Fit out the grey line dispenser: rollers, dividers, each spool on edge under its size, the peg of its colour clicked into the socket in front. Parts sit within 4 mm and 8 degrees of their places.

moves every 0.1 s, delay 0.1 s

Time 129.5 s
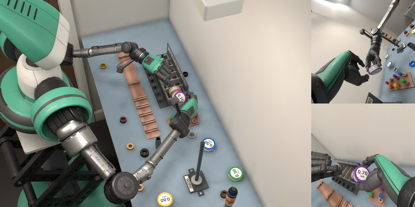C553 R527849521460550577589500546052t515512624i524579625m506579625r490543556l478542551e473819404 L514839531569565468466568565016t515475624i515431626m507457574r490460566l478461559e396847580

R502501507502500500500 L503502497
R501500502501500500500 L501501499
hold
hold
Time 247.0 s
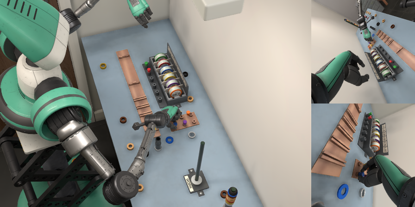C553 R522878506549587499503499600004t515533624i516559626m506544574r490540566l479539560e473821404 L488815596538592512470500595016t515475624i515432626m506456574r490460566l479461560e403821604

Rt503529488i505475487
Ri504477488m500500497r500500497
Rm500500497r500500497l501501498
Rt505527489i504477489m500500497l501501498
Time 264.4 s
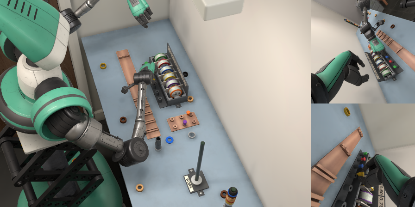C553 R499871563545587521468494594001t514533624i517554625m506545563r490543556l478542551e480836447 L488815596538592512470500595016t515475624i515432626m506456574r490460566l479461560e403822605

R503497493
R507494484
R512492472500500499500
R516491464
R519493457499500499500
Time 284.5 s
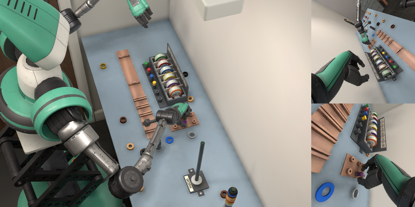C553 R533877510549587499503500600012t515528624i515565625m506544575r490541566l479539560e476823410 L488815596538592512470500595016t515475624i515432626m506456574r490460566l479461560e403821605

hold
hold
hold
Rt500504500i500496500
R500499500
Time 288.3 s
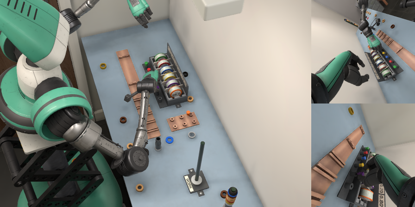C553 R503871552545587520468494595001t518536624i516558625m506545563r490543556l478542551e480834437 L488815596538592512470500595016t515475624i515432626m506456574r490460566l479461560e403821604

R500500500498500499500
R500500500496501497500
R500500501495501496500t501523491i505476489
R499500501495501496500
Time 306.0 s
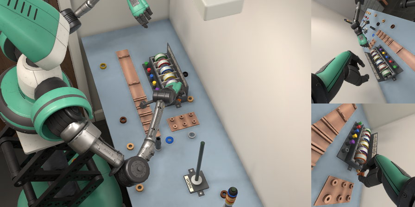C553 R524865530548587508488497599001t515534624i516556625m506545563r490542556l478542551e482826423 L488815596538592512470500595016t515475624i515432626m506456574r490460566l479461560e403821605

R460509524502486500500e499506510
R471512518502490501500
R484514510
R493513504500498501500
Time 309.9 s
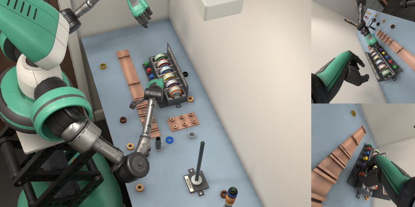C553 R506873541538591519467493594002t515535624i517557626m505548582r490543556l478542551e481830428 L488815596538592512470500595016t515475624i515432626m506456574r490460566l479461560e403821604

Rm500504506
Rm500495500
Rm500500504
Rm500505506
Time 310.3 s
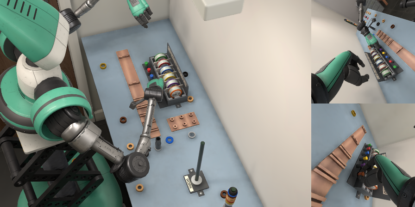C553 R506873541538591519467493594003t515535624i517557626m505548587r490543556l478542551e481830428 L488815596538592512470500595016t515475624i515432626m506456574r490460566l479461560e403821604

Rm500504506
Rm500505506
Rm500504506
Rm500505506
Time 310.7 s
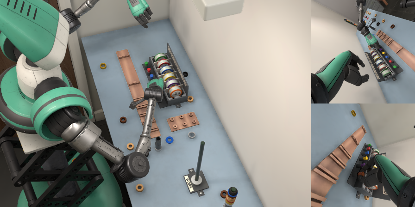C553 R506873541538591519467494594005t515535624i517557626m505553594r490543556l478542551e481830428 L488815596538592512470500595016t515475624i515432626m506456574r490460566l479461560e403821604

Rm500503505
hold
hold
Rm500495501
hold
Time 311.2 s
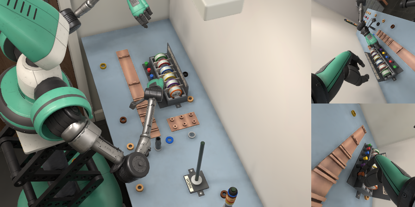C553 R506873541538591519467493594007t515535624i517557626m505557600r490543556l478542551e481830428 L488815596538592512470500595016t515475624i515432626m506456574r490460566l479461560e403821604

Rm500495501
Rm500495501
Rm500497502
Rm500498502
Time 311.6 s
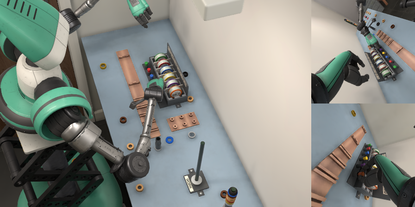C553 R506873541538591519467493594004t515535624i517557626m505551602r490543556l478542551e481830428 L488815596538592512470500595016t515475624i515432626m506456574r490460566l479461560e403821604

Rm500500503
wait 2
Rm500499503
hold
Rm500500503
Rm500501503
Rm500501503
Rm500501503
Rm500502503
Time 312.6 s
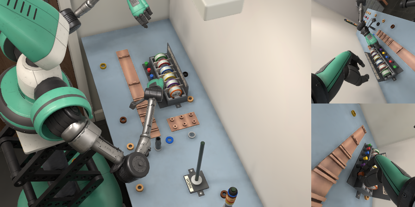C553 R506873541538591519467494594004t515535624i517557626m505551610r490543556l478542551e481830428 L488815596538592512470500595016t515475624i515432626m506456574r490460566l479461560e403821604

hold
Rm500502503
Rm500502504
hold
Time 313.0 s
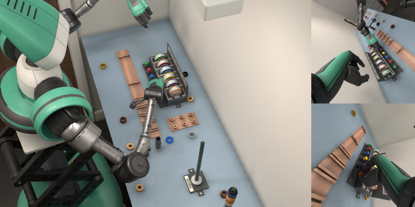C553 R506873542538591519467493594004t515535624i517557626m505551612r490543556l478542551e481830428 L488815596538592512470500595016t515475624i515432626m506456574r490460566l479461560e403821604

Rm499503504
Rm499505504
R500505498m499506505
R500507497
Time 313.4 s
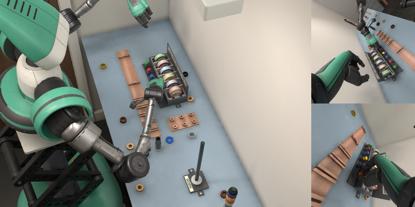C553 R506873542538591519467493594004t515535624i517557626m504550612r490543556l478542551e481830428 L488815596538592512470500595016t515475624i515432626m506456574r490460566l479461560e403821604

R500510496
R500512495
R500513495m500503504
Rm501503504
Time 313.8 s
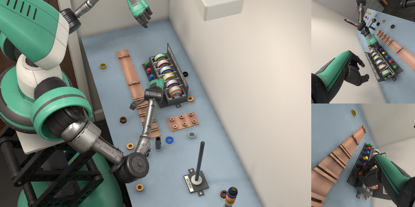C553 R506874541538590520467493594004t515536623i516558626m504551612r490543556l478542551e481830428 L488815596538592512470500595016t515475624i515432626m506456574r490460566l479461560e403821604

Rm501504504
Rm501505504
hold
Rm500503502
R499505498t502515494i502482493m500502502
R499502499
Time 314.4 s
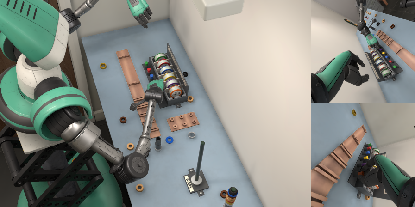C553 R506874541538590520467493594004t516536624i517558626m505551612r490543556l478542551e481830428 L488815596538592512470500595016t515475624i515432626m506456574r490460566l479461560e403821604

R499499500m500502502
R499497500
hold
R500497500
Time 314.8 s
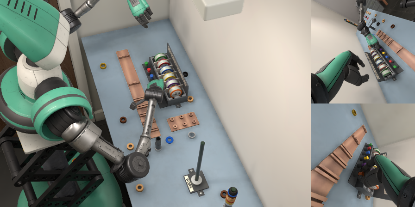C553 R506874541537591519467494594005t515535623i516558626m505551612r490543556l478542551e481830428 L488815596538592512470500595016t515475624i515432626m506456574r490460566l479461560e403821604

hold
hold
hold
R499498500t501508497i502491497m500500501
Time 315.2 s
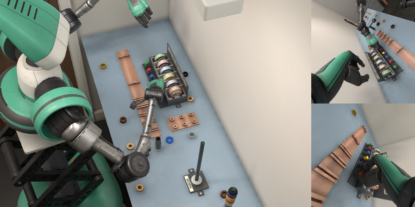C553 R506874541537591519467494594005t516535623i516558626m505552613r490543556l478542551e481830429 L488815596538592512470500595016t515475624i515432626m506456574r490460566l479461560e403821604

R499499500t499500500i500500501m500499500
Rt500499500i500501500m500500499
R499499499t500499500i499502500m500500499
Rt500499500i499502499
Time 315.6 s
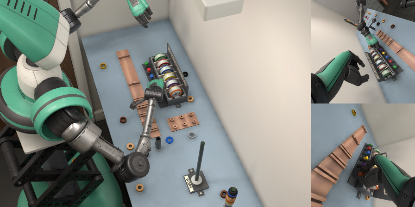C553 R506874542537591519467494594008t516532624i516559627m505552612r490543556l478542551e481830429 L488815596538592512470500595016t515475624i515432626m506456574r490460566l479461560e403821604

R500497499t500498499i499503499m500498498
R500490500t499493500i499508499m501491485r500500503l500500503
R499482499i499509499m501490474r500498506l501498505
R497476492m501493471r500499504l501497505
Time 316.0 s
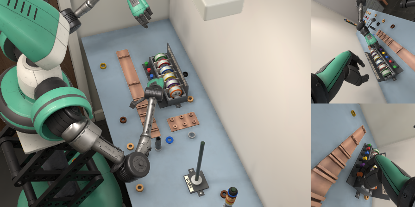C553 R506870541538591519467494594013t515527624i515565625m505545598r490542559l478541553e482829428 L488815596538592512470500595016t515475624i515432626m506456574r490460566l479461560e403821604

R494474483t500500501i500501500m501498480r500498506l501498505
R491473472t500502501m500501490l500500503
R488476464m500500497r500498503l500500502
R488480464i500499500m500499498r500500502l500500502
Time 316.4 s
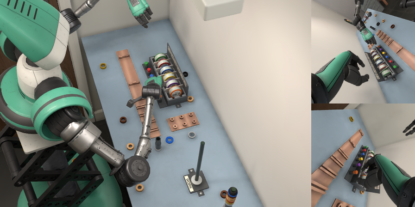C553 R504861534538591519467494594013t515527625i515566625m506544579r490541564l478540558e482825422 L488815596538592512470500595016t515475624i515432626m506456574r490460566l479461560e403821604

R489484469m500499498
R492488478
R495492485m500500498r500500501
R498496493m500500498
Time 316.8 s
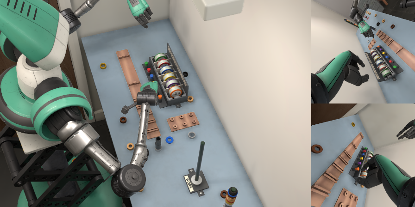C553 R500855522538591519467494594012t515528625i515565625m506543577r490541566l478539560e479817409 L488815596538592512470500595016t515475624i515432626m506456574r490460566l479461560e403821604

hold
R500499500
Rm500500499
hold
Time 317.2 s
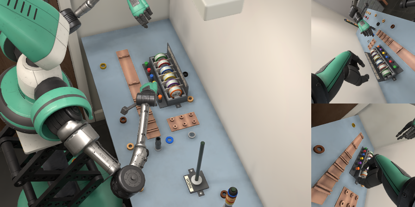C553 R499854521537591519467494594012t515528625i515565625m506543575r490540566l478539560e479816407 L488815596538592512470500595016t515475624i515432626m506456574r490460566l479461560e403821604

hold
hold
hold
hold
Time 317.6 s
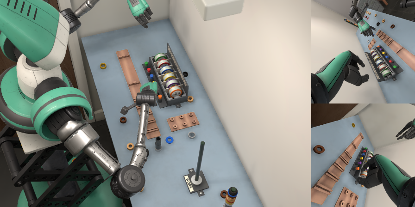C553 R499854521537591519467494594012t515528625i515565625m506543575r490540566l478539560e479816407 L488815596538592512470500595016t515475624i515432626m506456574r490460566l479461560e403821604

done
